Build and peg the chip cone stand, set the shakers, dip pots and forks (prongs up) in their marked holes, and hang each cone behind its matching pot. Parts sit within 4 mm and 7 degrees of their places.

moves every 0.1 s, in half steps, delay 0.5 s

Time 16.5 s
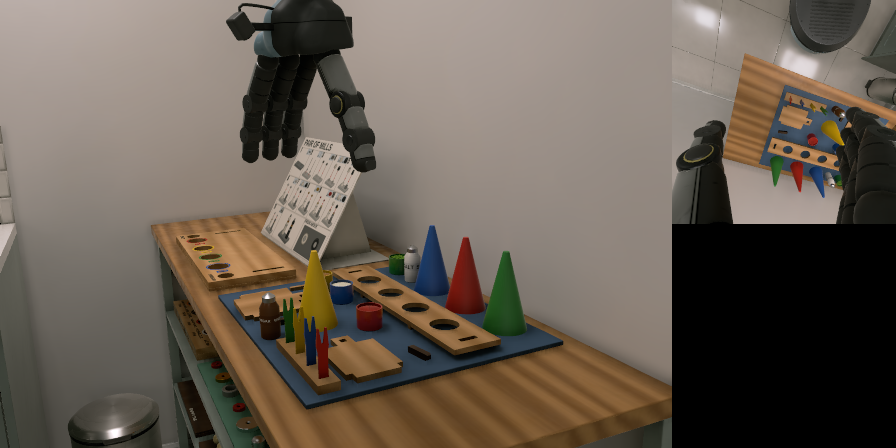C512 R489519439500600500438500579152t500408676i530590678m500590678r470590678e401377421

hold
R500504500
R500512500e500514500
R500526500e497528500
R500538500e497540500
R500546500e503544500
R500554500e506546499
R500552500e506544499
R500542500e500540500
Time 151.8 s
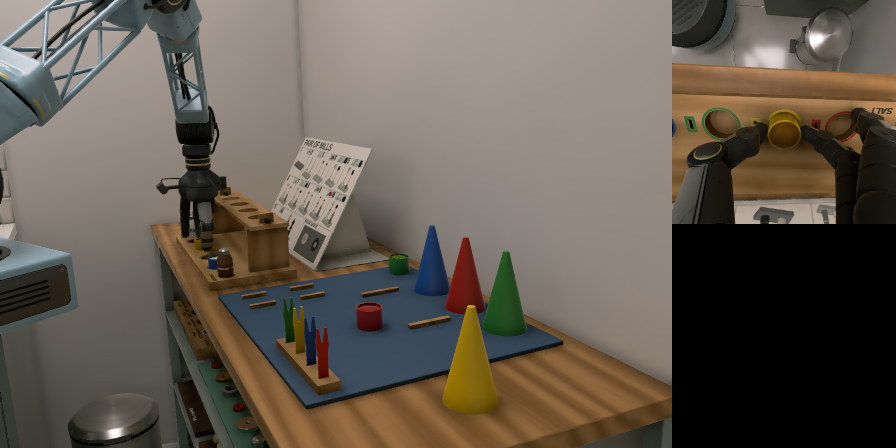C512 R415592630498600505464495593041t500468676i530595676m500531678r470594676e423451536

Rt500493501m500503500
Rt500494501m500501500
hold
hold
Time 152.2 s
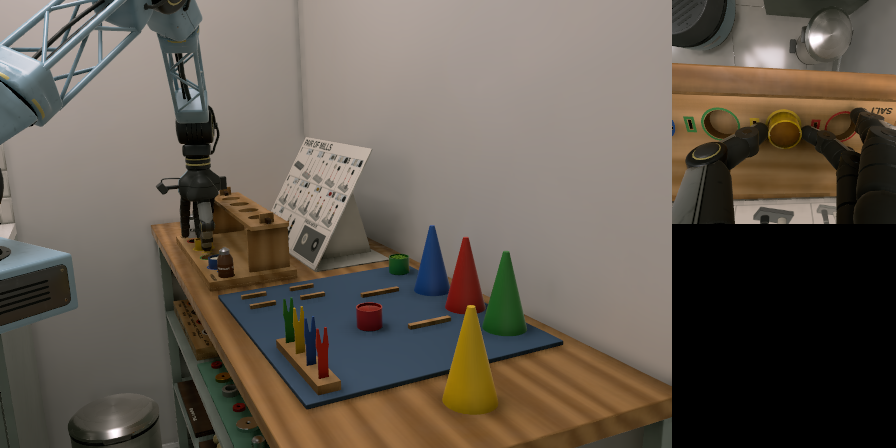C512 R415592630498600505464495593043t500467675i530596676m500533678r470595676e423451536

R500474497t500495501i500505498m500501500r500505498
R500448487500500500500t500493501i500514492m500502500r500513493
R493438452502498499500t500498500i500519488r500520488
R486450412500494497500t500501500i500516489m500502500r500518488
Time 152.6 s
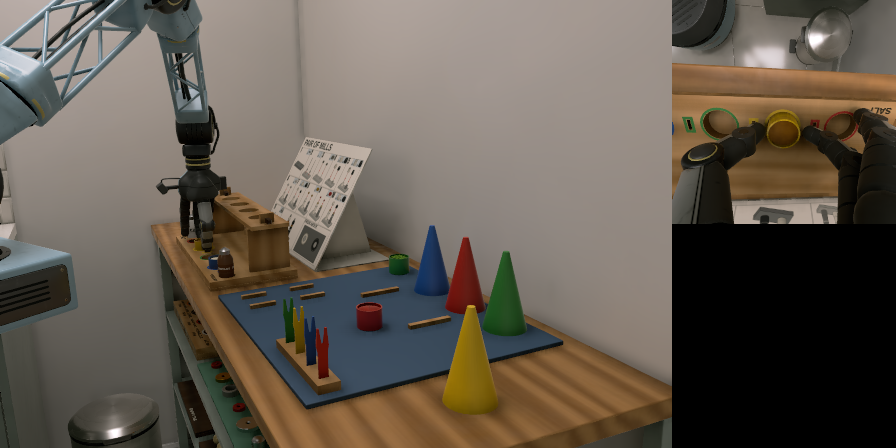C512 R415592630498600505464495593051t500462675i530598674m500536678r470598674e423451536

R495466381500492497500i500513491r500514490e491426415
R510480367500490497500i500508494r500508494e498434410
R527490364500490497500i500505496
R536492365500490497500r500502499
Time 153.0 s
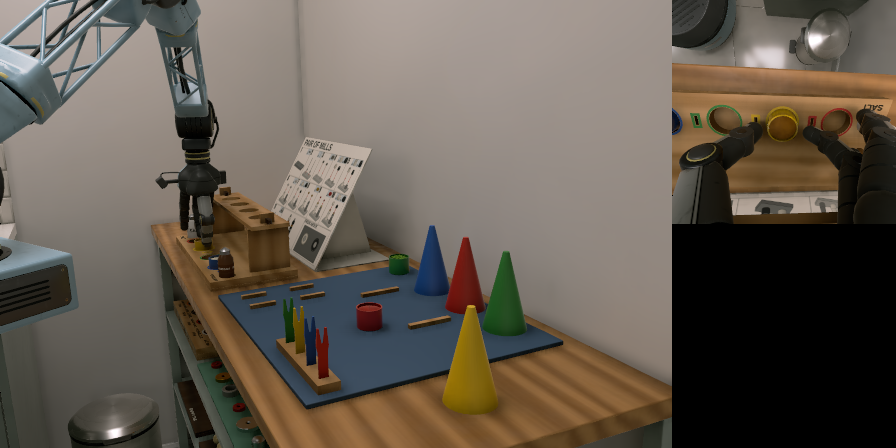C512 R415585628498600505464495593057t500457676i530607670m500537678r470606670e421444530

R544492366499488496500i500501499
R552494369499488496500
R556496377499488496500
R556496384500488497500r500501499
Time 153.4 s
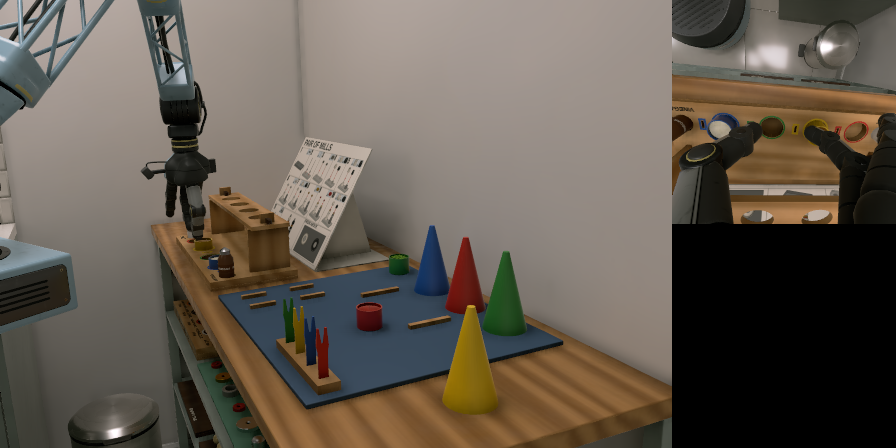C512 R416578602500600507458494590057t500459676i530623658m500538678r470624658e419428511

R560496392500488497500
R562496398501488494500e486478437
R563498399501488494500r500502498e472476451
R568498395500486497500e467478458
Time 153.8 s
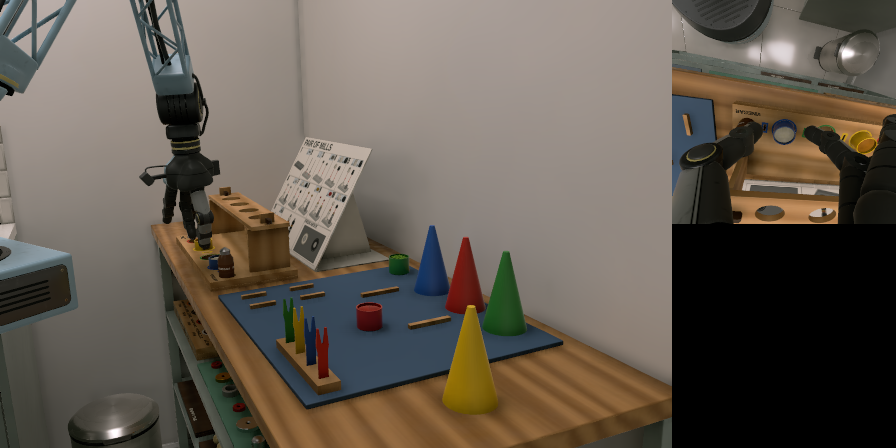C512 R425577574503600508450495586056t500459676i530624657m500538678r470624658e417418492

R575496395502486496500e473482460
R579496400502488496500e484488464
R578498405502488496500e494492469
R582498410502488496500e500498472
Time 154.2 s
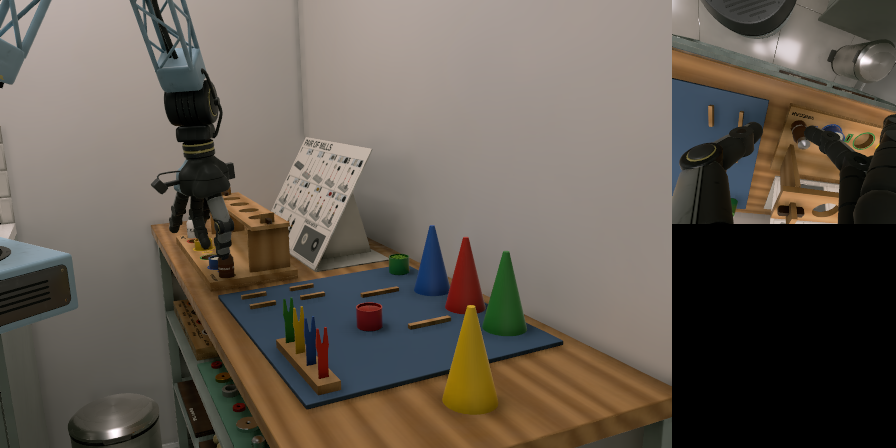C512 R438576551505599510442495581056t500459676i530625657m500538678r470623659e413413477

R587496411502488496500e509500473
R596498412502488496500e520506477
R604498415502488496500e531510481
R613500424502488496500e545518477
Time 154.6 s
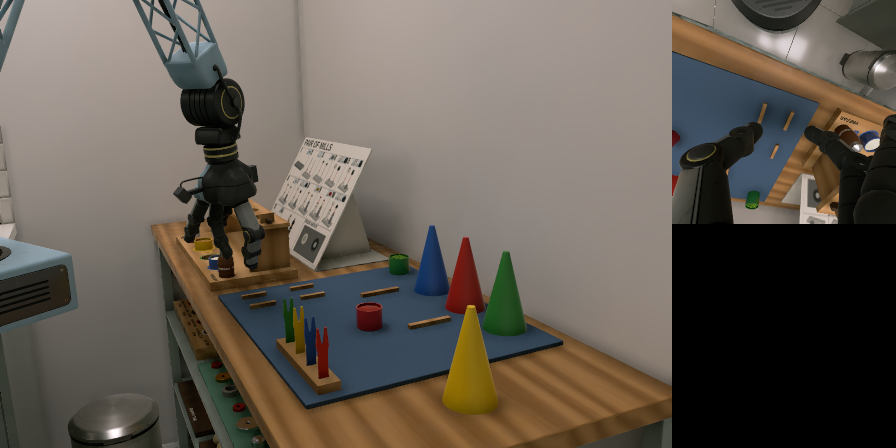C512 R455575529507599513434495575056t500459676i530625657m500538678r470623659e410410468

R620500433502490496500e558524467
R614504454502492496500e562530472
R599506478502494496500
R572508501
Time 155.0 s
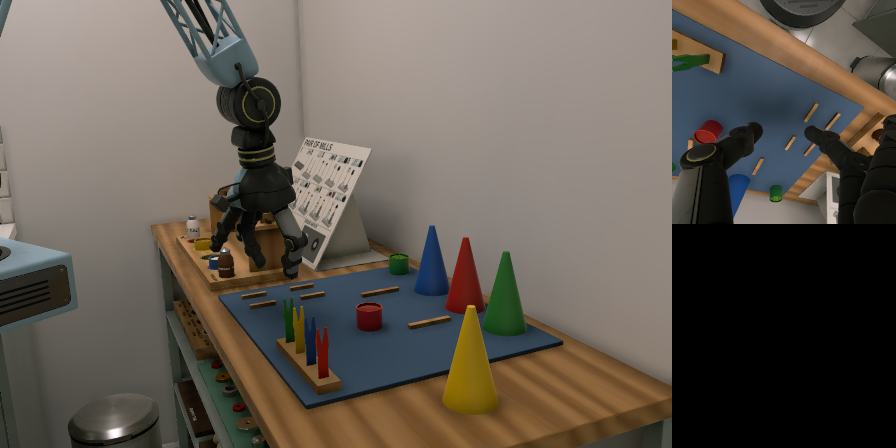C512 R475575509508598516428495569056t500459676i530625657m500538678r470623659e415412462

R548512513500498497500
R524510511
hold
hold
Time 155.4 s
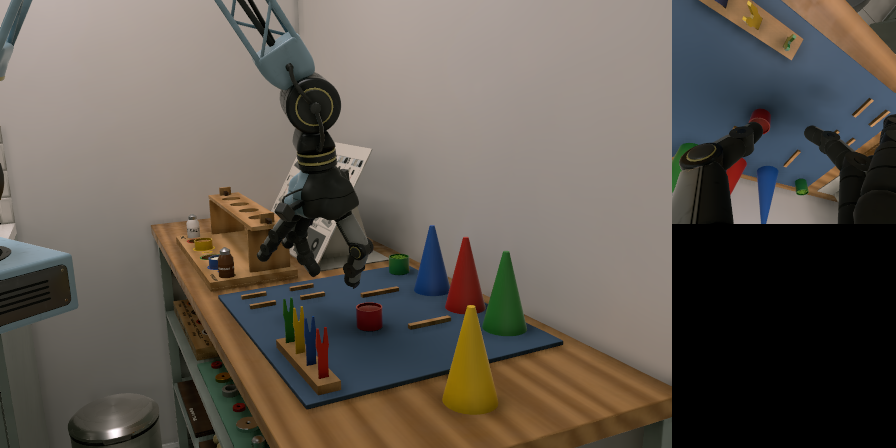C512 R499575497509598518423495563056t500459676i530625657m500538678r470623659e428418456

hold
R501500502
R501514502
R501548502
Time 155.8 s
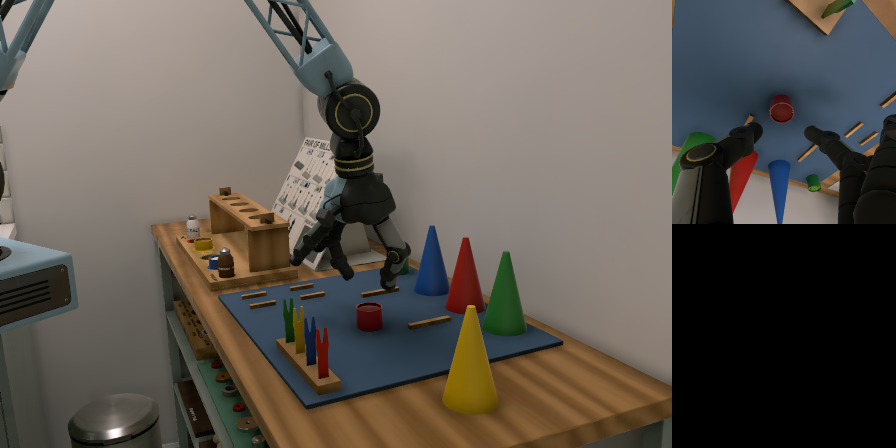C512 R509577498509598519422495562056t500459676i530625657m500538678r470623659e433421456

R502568503
R502554503
R498532501
R497522500
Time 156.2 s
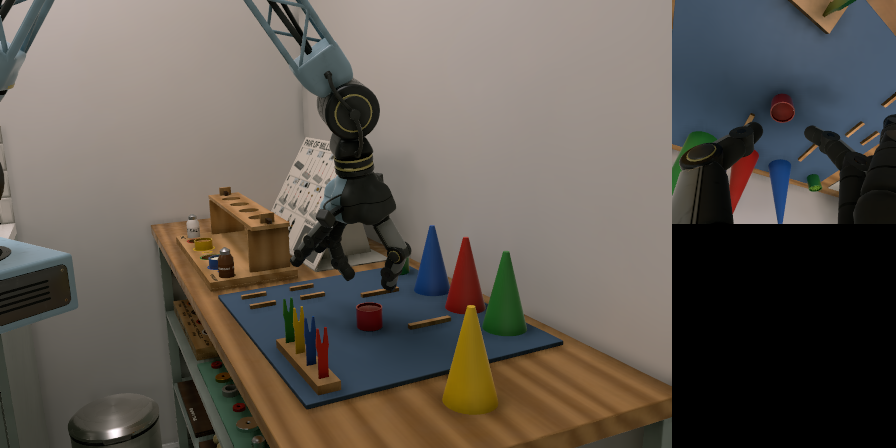C512 R509577498510598519422496562056t500459676i530625657m500538678r470623659e434421457

R500520500
hold
hold
hold
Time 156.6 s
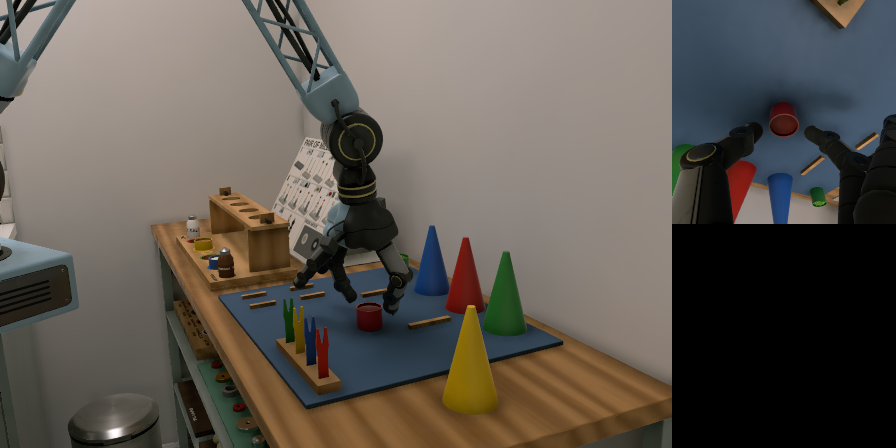C512 R509589499509598519422496562056t500459676i530625657m500538678r470623659e442427457

hold
Rt500504500m500497500r500502498
R500500500t500507500m500494500
Rt500510500m500490500
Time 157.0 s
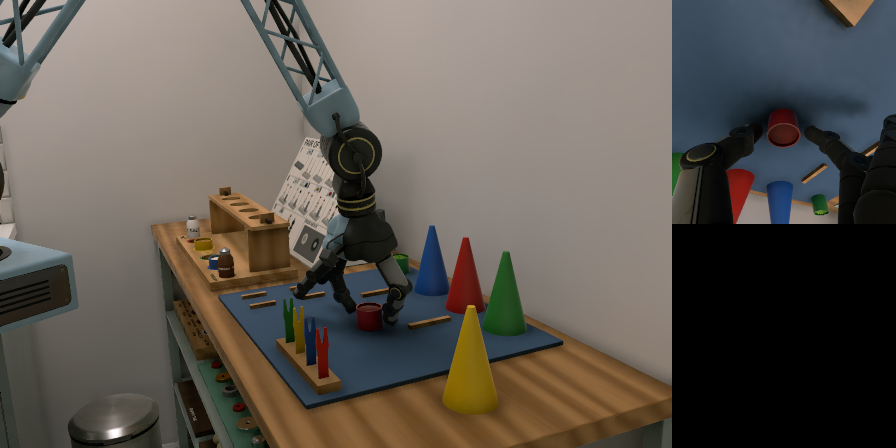C512 R509592499510598519422496562056t500459676i530625657m500538678r470623659e444428458

Rt500506500m500495500
Rt500506500m500495500
Rt500503499i500499501m500497499r500502498
Rt500505498i500496504m500491498r500499500
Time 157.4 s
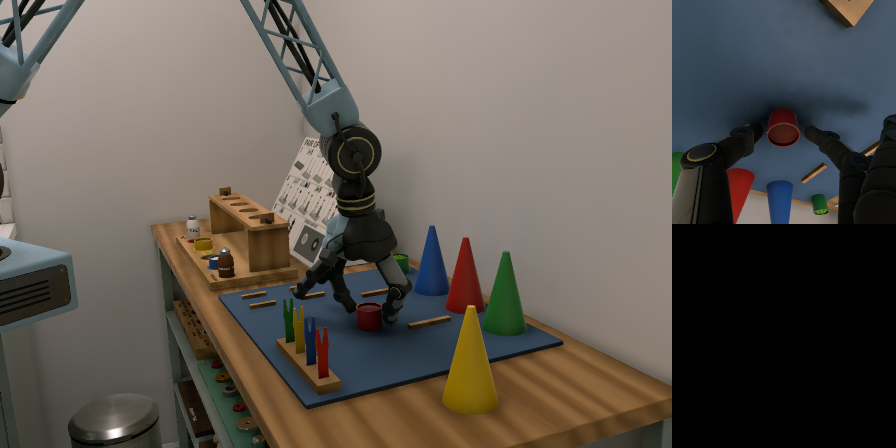C512 R509592499510598519422496562054t500460676i530625657m500537678r470622659e444428457

Rt500508497i500493506m500486496r500495504
R499490498i500492507r500493506
R495468494t500510498i500490508m500486496r500494505
R477446490500498500500i500493505r500495503
R443432492t500509498i500494504r500496503
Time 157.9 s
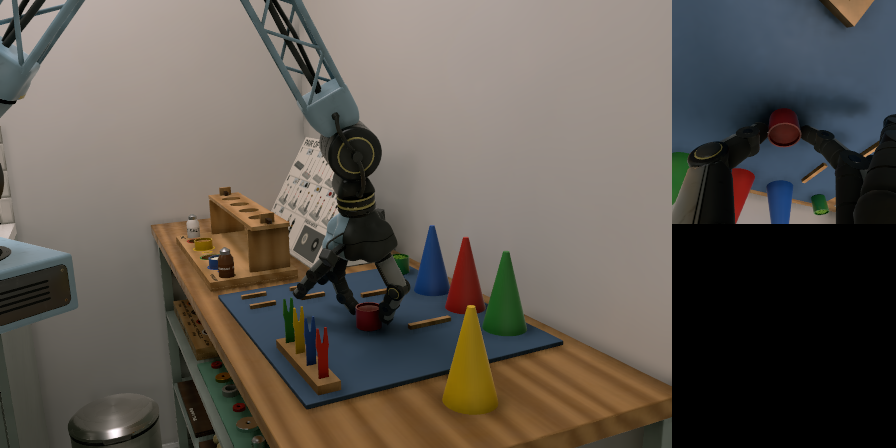C512 R509592499510598519422496562040t500467676i530624658m500531678r470621661e444428457

R415430509502498499500i500496503r500498501
R397438538502498499500i500495503r500501499
R396452565503496500500
R398464583503496500500i500498501r500497502e419464536
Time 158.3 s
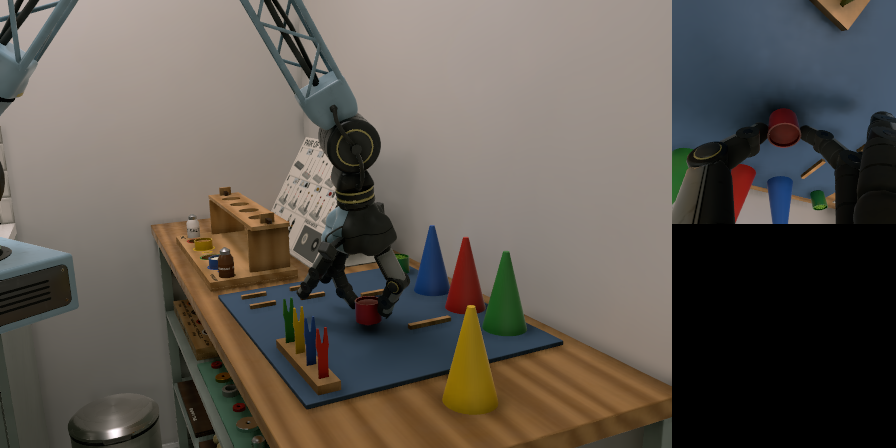C512 R507586498510598519421496562038t500468676i530613667m500530678r470611668e438424456

R401470591i500497501r500495503
R404476598503496500500i500497502
R410482599504496499500i500496502r500498501
R419488594504496499500i500495502r500498501
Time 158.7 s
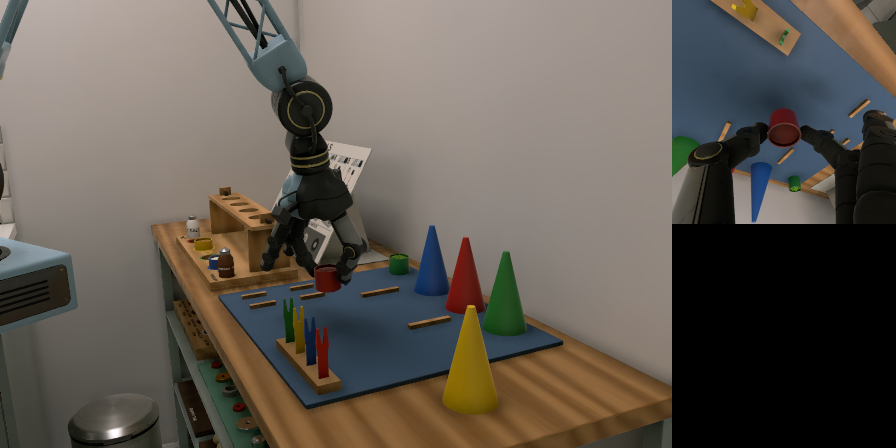C512 R489574503511597520421496561038t500468676i530607671m500530678r470608670e423415456

R423490594503496500500i500498501r500498501
R424492601504496499500i500497501e486498524
R423492606503496498500i500496502r500498501e499502521
R422494610503496498500e507506528
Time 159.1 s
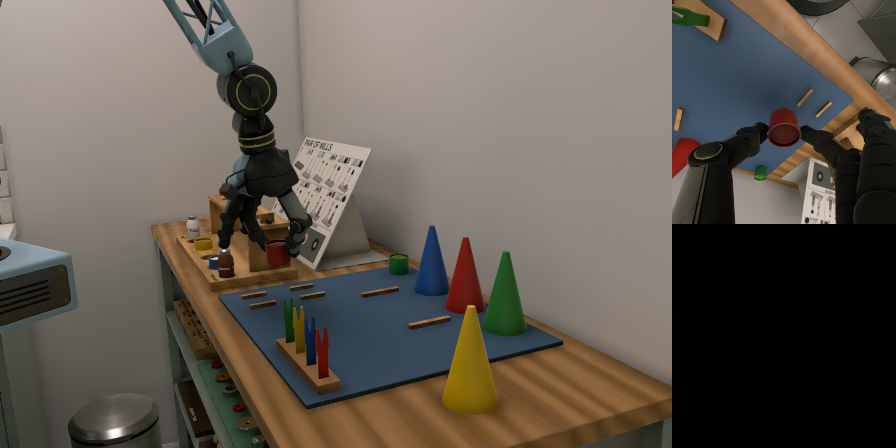C512 R468568523511597522419496559038t500468676i530604673m500530678r470603673e407409464

R424498614504494499500e511510537
R426502612504496499500e518514545
R428502615506496498500i500498500r500498501e521518549
R429504617506496498500e525522557
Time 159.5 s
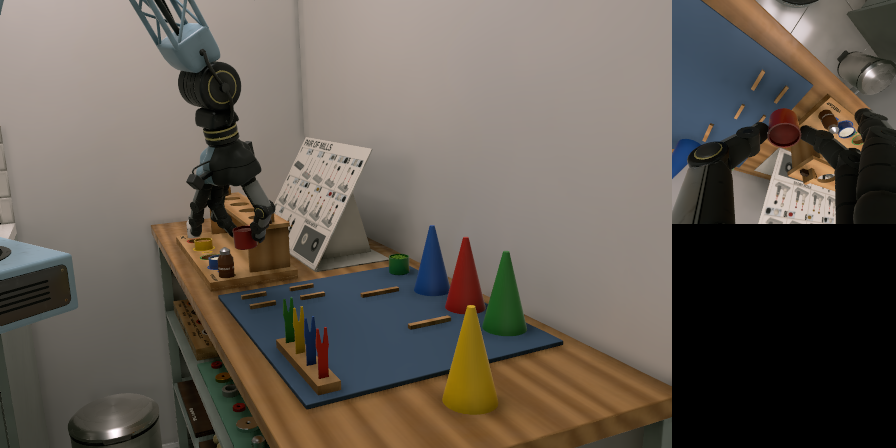C512 R451566544512596525418496557038t500468676i530599675m500530678r470602674e400407471

R432506615506496498500e530526560
R439508610e531530562
R447508603506498501500e519530566
R448510605507496499500e504530573
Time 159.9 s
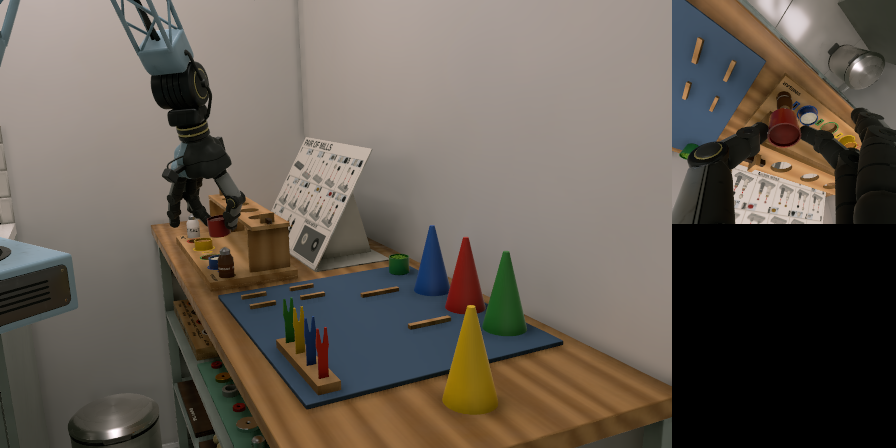C512 R433566572513595528415496553038t500468676i530595676m500530678r470600674e402410482

R447514611
R449520616504496499500
R454524623504496499500
R461528622
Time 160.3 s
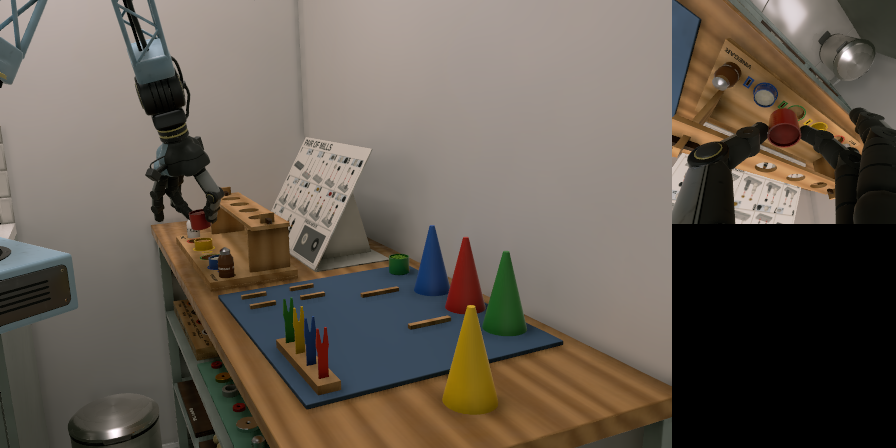C512 R419567596513594530414495551038t500468676i530594676m500530678r470599675e408416497

R472534619504498499500
R487538607
R500538584504498499500
R510532558
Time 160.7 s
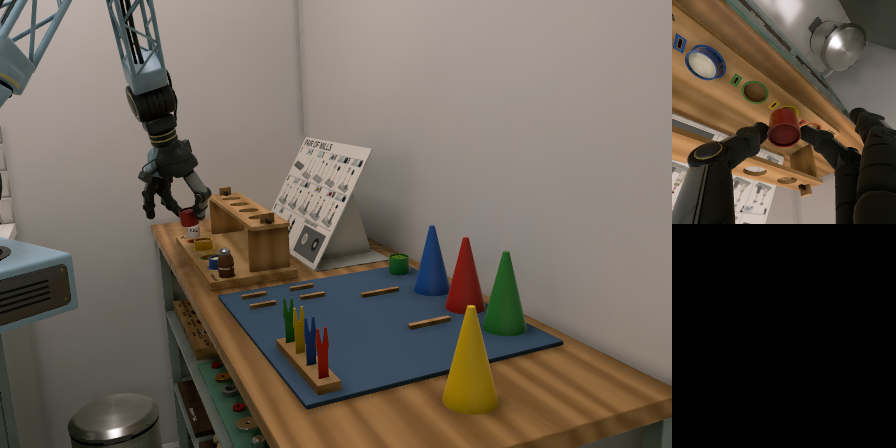C512 R408572621513594533413495548038t500468676i530594676m500530678r470599675e408426516

R515524539
R515516522
hold
hold
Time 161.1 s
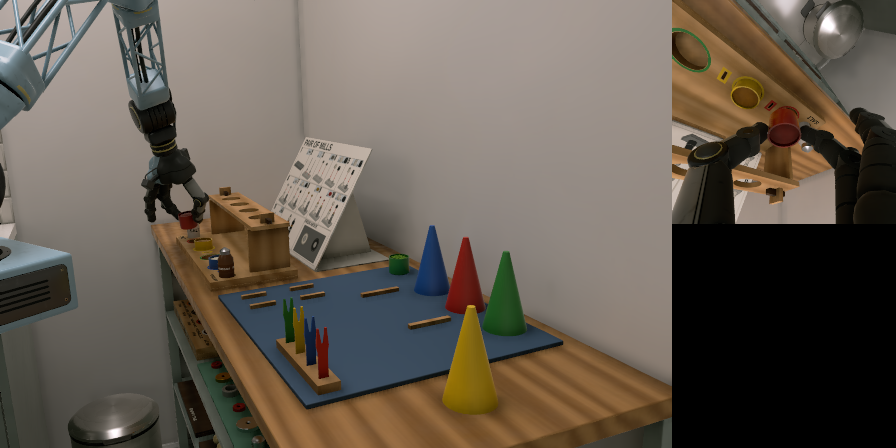C512 R404579642513593534412495548038t500468676i530594676m500530678r470599675e408436530

R502498499502500499500
hold
hold
R503516498500498500500
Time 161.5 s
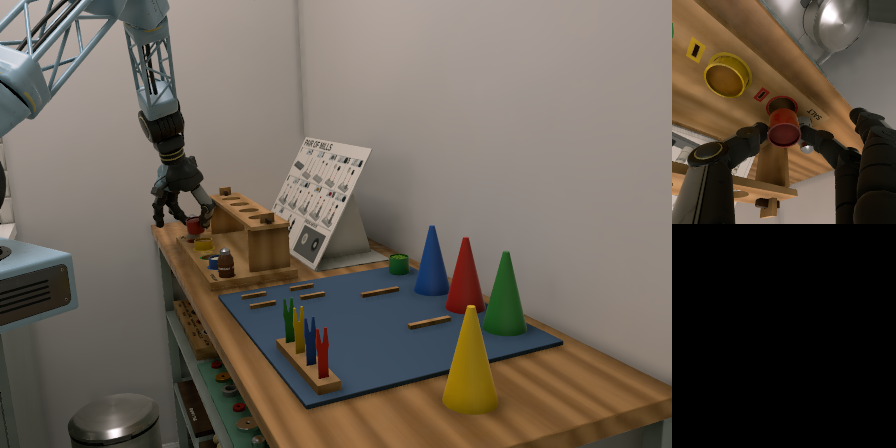C512 R406584650513593535412494547038t500468676i530594676m500530678r470599675e410445538

R503532498
R502530499
R499516498
R498504491497500500500
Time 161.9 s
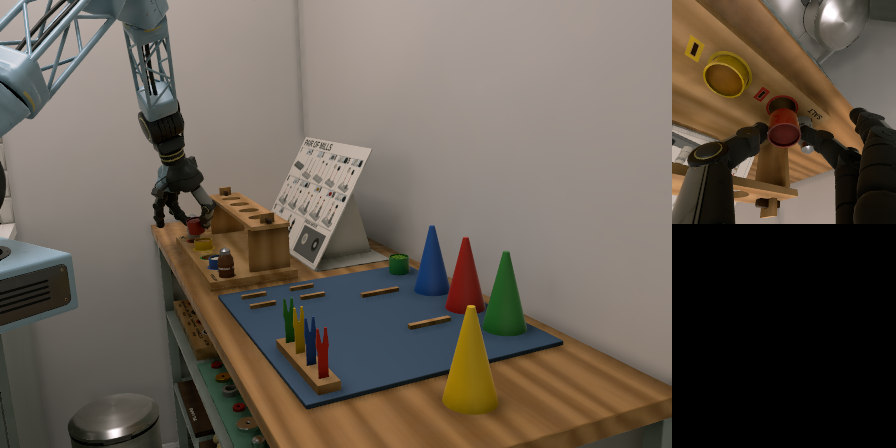C512 R406584650513593536412494547038t500468676i530594676m500530678r470599675e409444538

R498502491494500502500
R500502497489500506500
R504504505483500508500
R506510508480500510500e553550512
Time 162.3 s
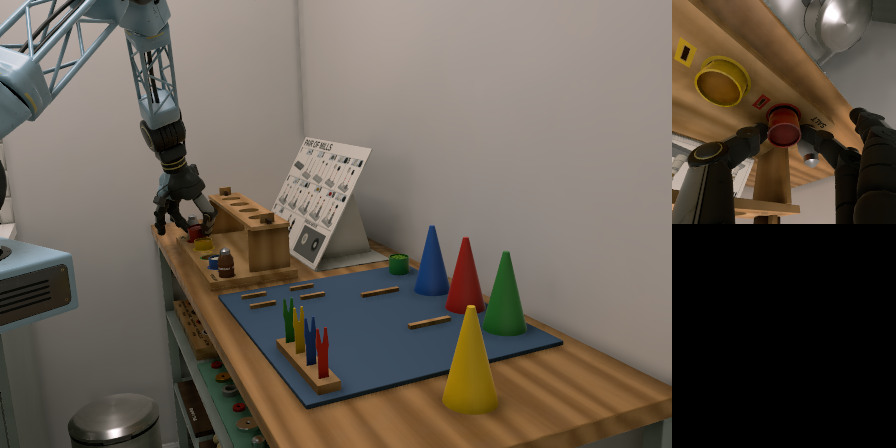C512 R406589650513593536411494546038t500468676i530594676m500530678r470599675e410446540

R506512508483500511500
R505512506491500507500
R501510502
hold
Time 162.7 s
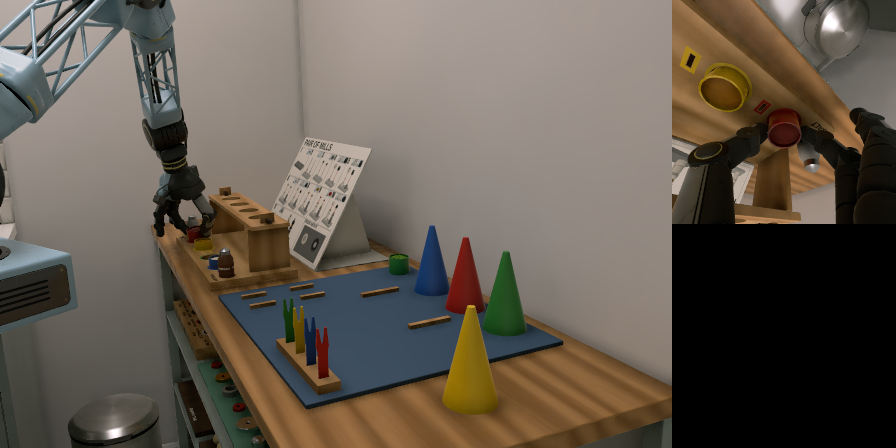C512 R406590649510595528412495546038t500468676i530594676m500530678r470599675e415450541

hold
hold
R500506500t500504499m500493498
Rt500500501m500499500
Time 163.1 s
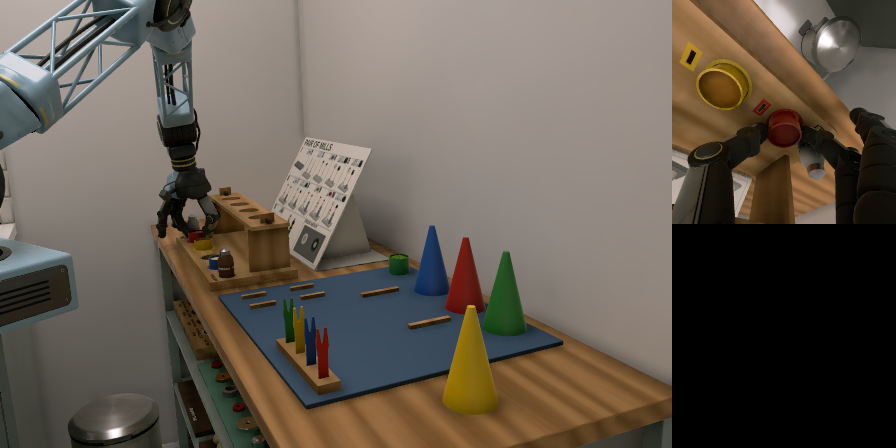C512 R407592650505598520412495547038t500468676i530594676m500530678r470599675e421457543

Rt500499500m500501500
hold
Rt500498500
Rt500497500i500502499m500500499r500502499
Rt500493500i500504498m500504499r500503498
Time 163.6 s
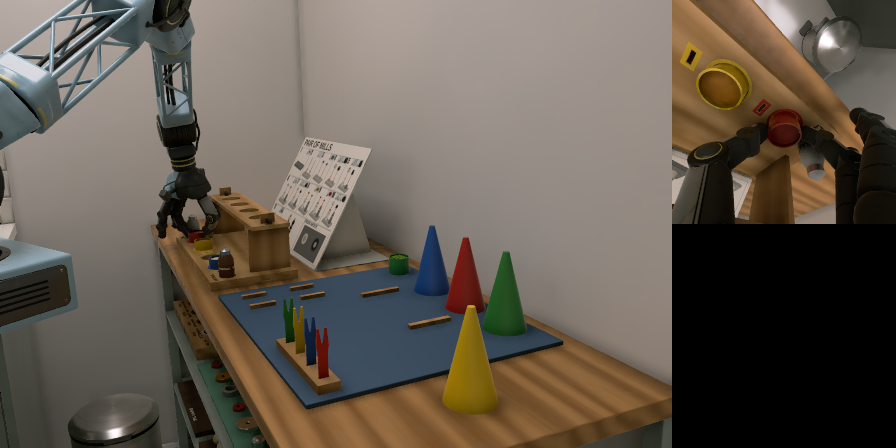C512 R407592650505598520412495547040t500468676i530594676m500531678r470599675e420457543

R500504500t500492501i500516491m500505500r500514491
Rt500492501i500520489m500504500r500518488
Rt500492501i500517490m500501500r500516489
Ri500515490r500512491
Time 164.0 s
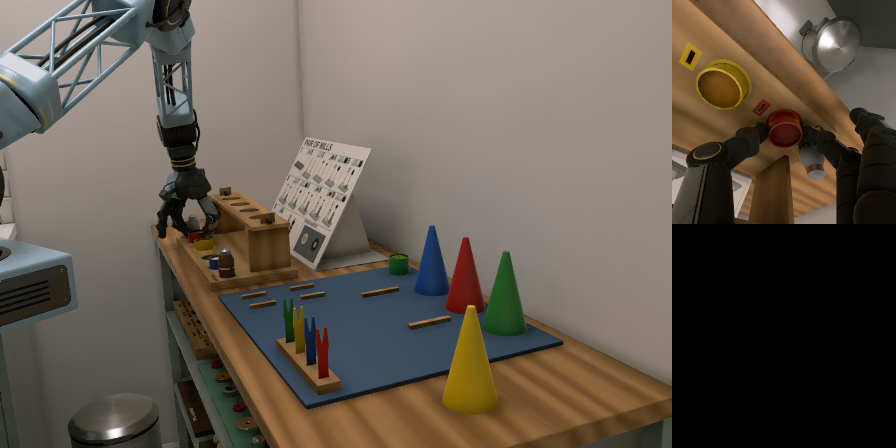C512 R407592650505598520412495547042t500468675i530594676m500533678r470599675e420457543

Rt500493501i500510492m500499500r500508494
R502500499i500507494r500505495
R501478494
R500450490t500496501i500505496r500502498
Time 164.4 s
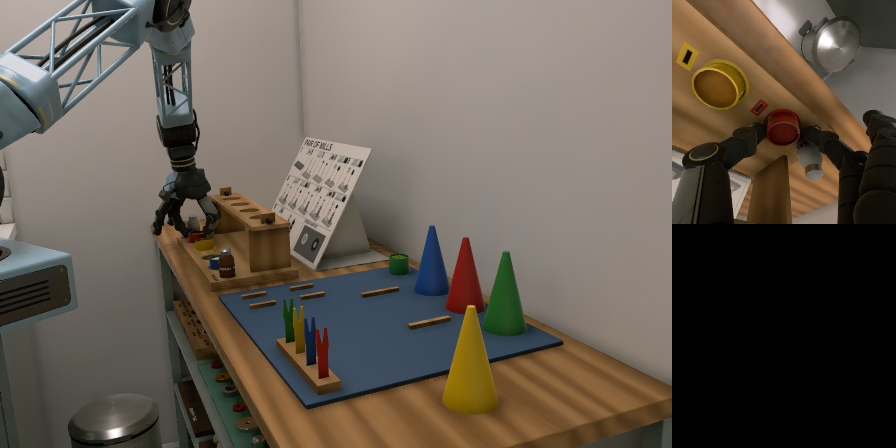C512 R407592650505598520412495547050t500463675i530613666m500537678r470616664e420457543

R499414488t500502500i500505496
R500394487t500504500
R508384481i500503497
R519390470e506446439
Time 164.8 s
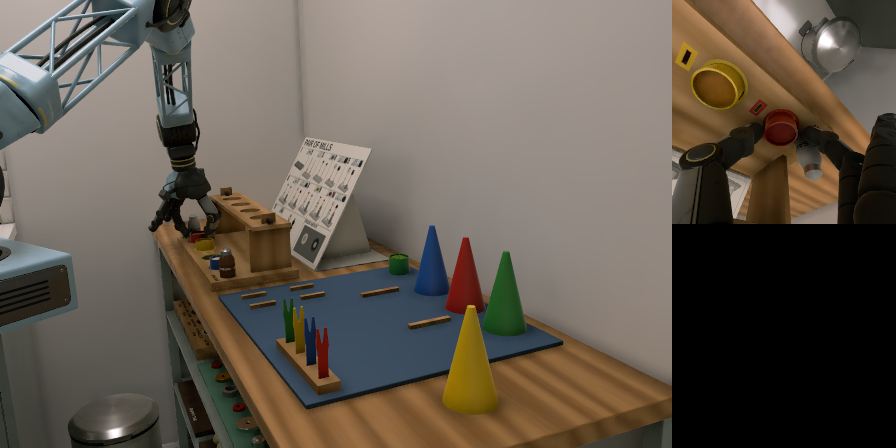C512 R407592650505598520412495547054t500459676i530620661m500536678r470622659e421457543

R532422457e514456440
R541458452r500503497e516468449
R533492464e515484468
R521510478
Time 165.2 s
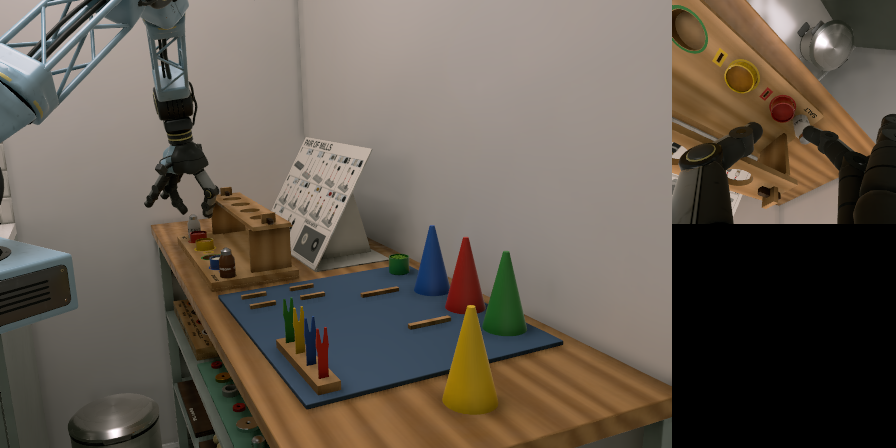C512 R407569647505598521412495547053t500460676i530624658m500536678r470622659e419445532

R508514491
R502506496
hold
hold
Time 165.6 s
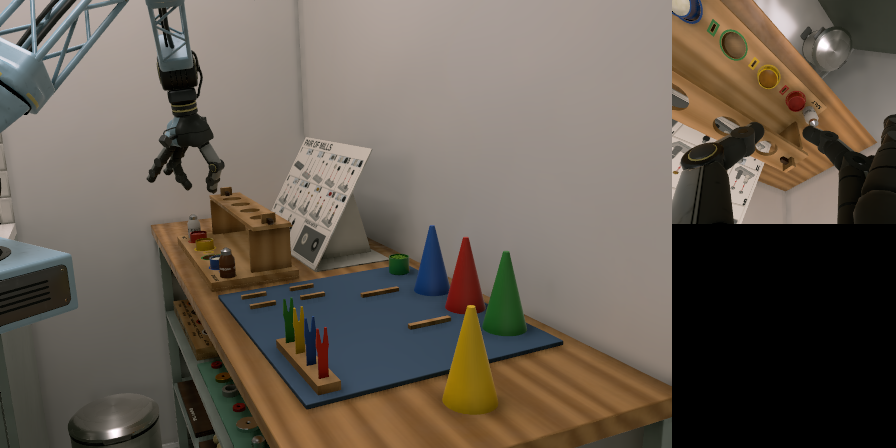C512 R415558638505598521412494547052t500461676i530625657m500536678r470623659e422437521

Rm500501501
Rt500492503i500494505m500509503r500498502
Rt500474505i500483512m500524504r500491507
Rt500456502i500474517m500543501r500480513
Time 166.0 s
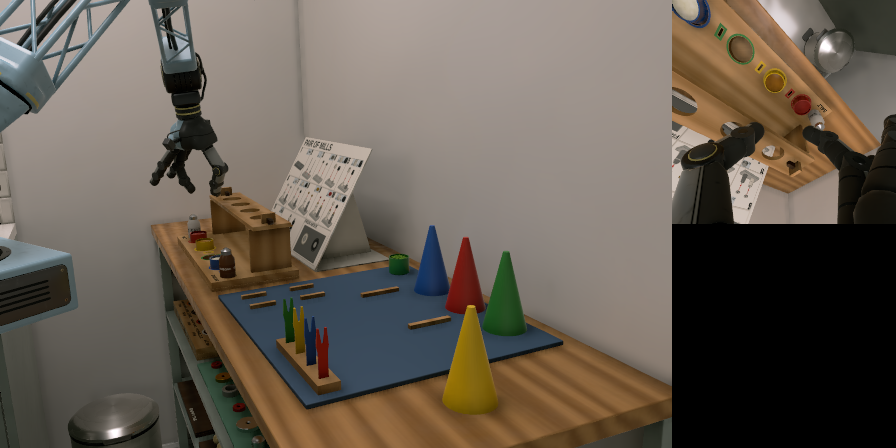C512 R416560637505598521412494547052t500461676i530625657m500536678r470622659e423437521

Rt500455498i500473516m500544498r500473516
Ri500481510m500530496r500477512
Rm500514496
Rt500493497m500505498
Rt500497498i500498501
R499498496t500500499i500496501m500498500r500497500
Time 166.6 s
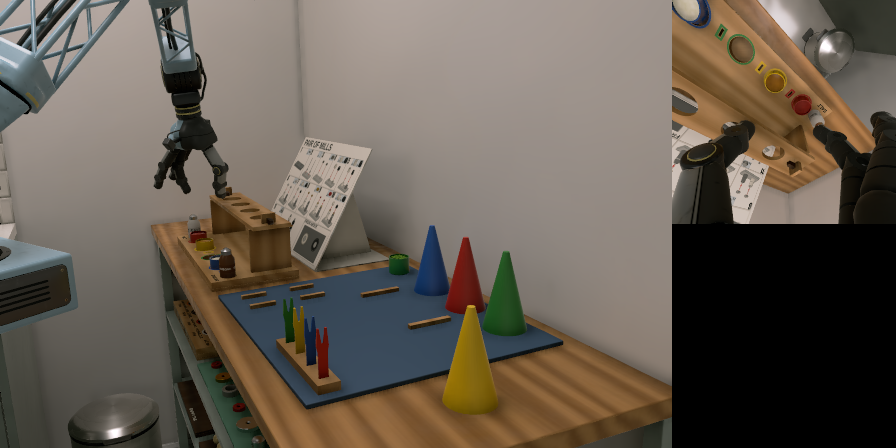C512 R416560637505598521412494547113t500432681i530605670m500568682r470609669e423437521

R493488478t500504499i500493501m500494500r500494500
R488476453498502501500t500508500i500491500m500491500r500492500
R503468423497504500500t500510500i500490500m500490500r500491500
R530468405496506501500t500510500i500490500m500490500r500490500
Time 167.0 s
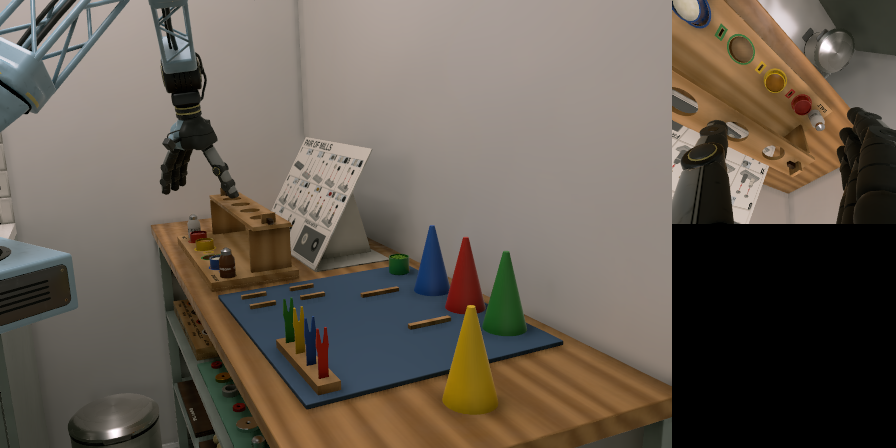C512 R416560637505598521412494547152t500409677i530591677m500590678r470591678e423437521

R558472399497508502500t500508500i500490500m500489500r500490500
R580478401495510504500t500507499i500489499m500489499r500489499
R592486407494510505500t500506499i500489500m500489500r500489500
R600492413492512503500t500506499i500489500m500489500r500489500e528488435
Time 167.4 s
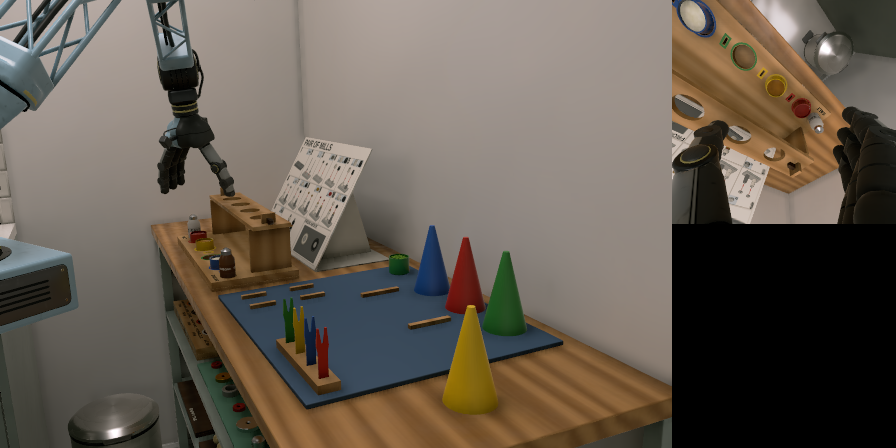C512 R414557630505598520412495548144t500415677i530582679m500582678r470583678e421431513

R608496420494512502500t500507499i500490500m500489500r500490500e529496444
R609500424494512502500t500508500i500489500m500489500r500489500
R611504430494512505500t500509500i500489500m500489500r500489500
R614506435494514505500t500510500i500488500m500488500r500488500
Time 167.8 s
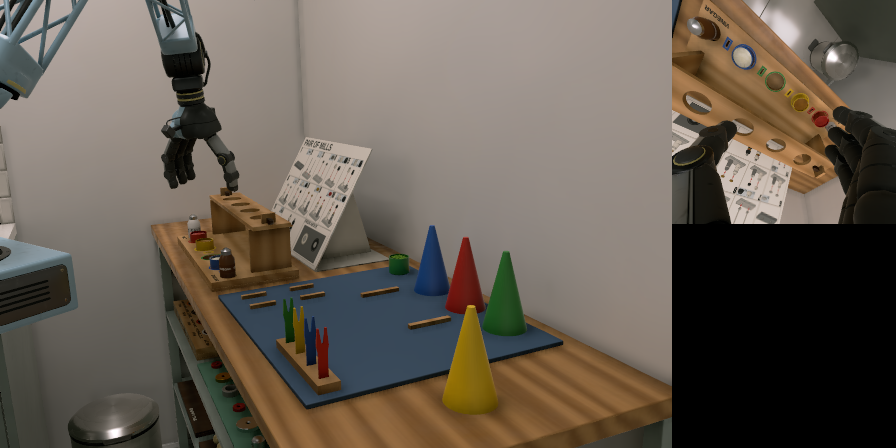C512 R425552611505598518415495553124t500424677i530571678m500570678r470571678e421423499

R617510438492514503500t500510500i500488500m500488500r500488500
R616512444494512502500t500511500i500488500m500488500r500488500
R617516448495512504500t500510500i500495500m500495500r500495500e551530478
R621520450495514504500t500510500i500495500m500495500r500495500e556538481
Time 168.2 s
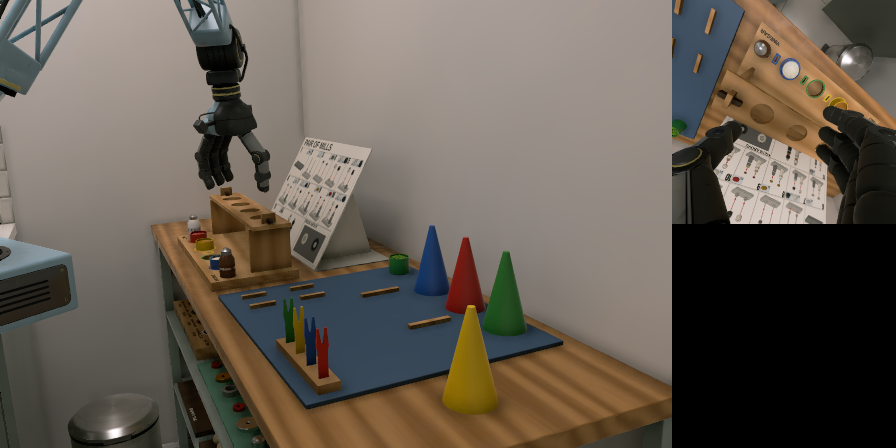C512 R447550593504599514420495560103t500431676i530558678m500557678r470558678e426422486

R622526457495514504500t500510500i500497500r500496500e558544490
R621532466496512501500t500511500m500498500e562550497
R623538475496510501500t500503500i500498500m500498500e563558506
R620546481497510502500t500509499i500494499m500494499r500494499e564568513
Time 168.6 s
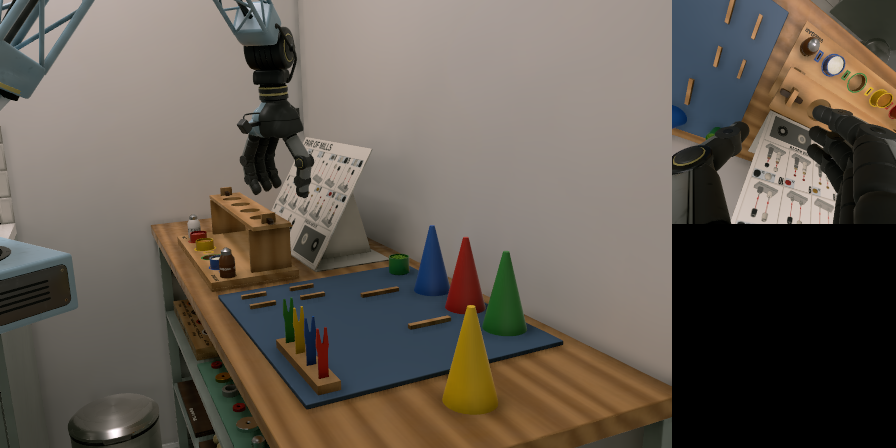C512 R475553579502600509427495568075t500443676i530542678m500542678r470543678e438427478

R610554497497510502500t500502500i500499500m500499500r500500499e564576523
R597558510497508500500r500500499
R573554521499506498500t500501500m500503500r500503500
R550546524m500502500
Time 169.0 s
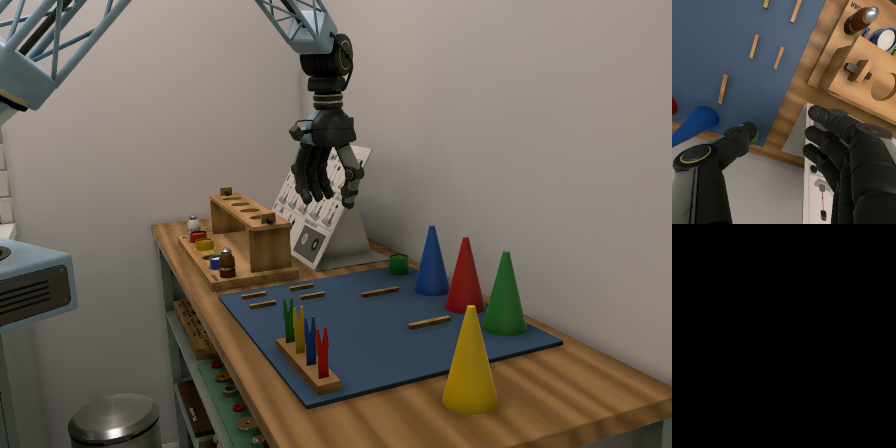C512 R502559570500600506434495575061t500454676i530539678m500539678r470539678e452438477

R529532523500502500500t500502500i500501500
R518524519
R507512512
R499504506500500497500
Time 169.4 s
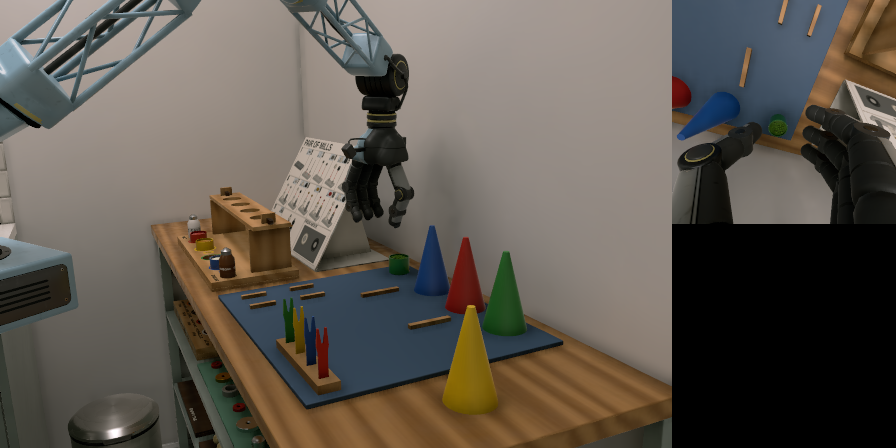C512 R525571570497600504439495579056t500457676i530537678m500537678r470537677e465455483

hold
hold
R500536503
R497570505
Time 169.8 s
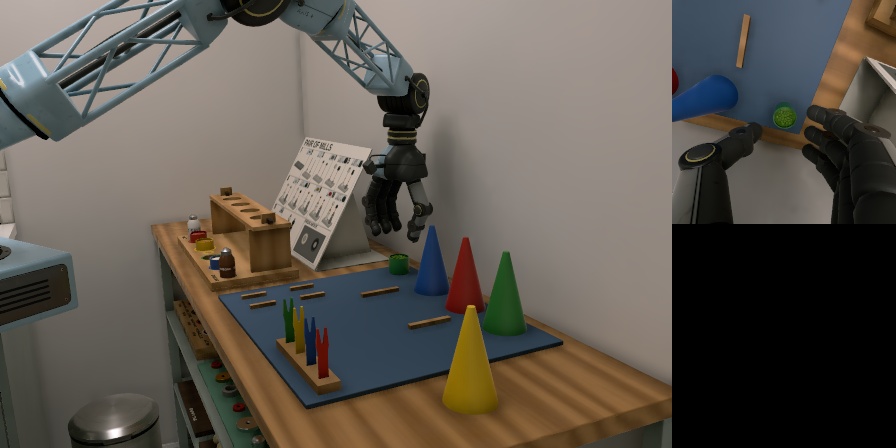C512 R531577574496600503440495580056t500459676i530538678m500538678r470538678e468462487

R497566505
R498538501
R499522498
R500522500
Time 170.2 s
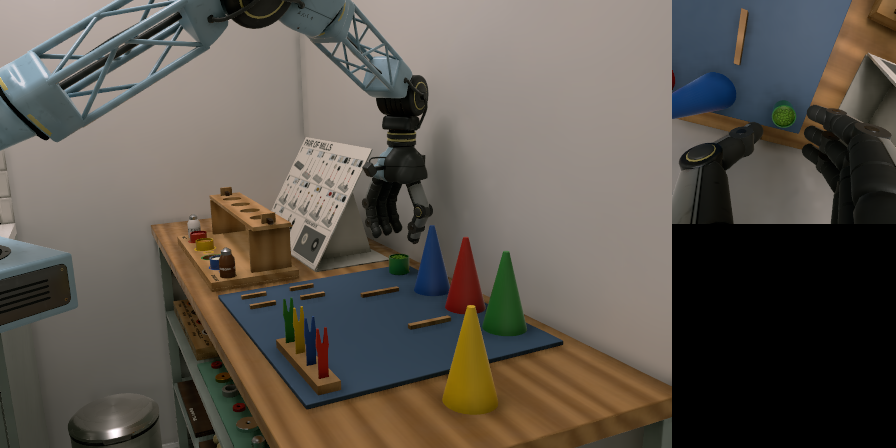C512 R531578574498600503440496580056t500459676i530538678m500538678r470539678e468463488

R500514500
hold
hold
hold
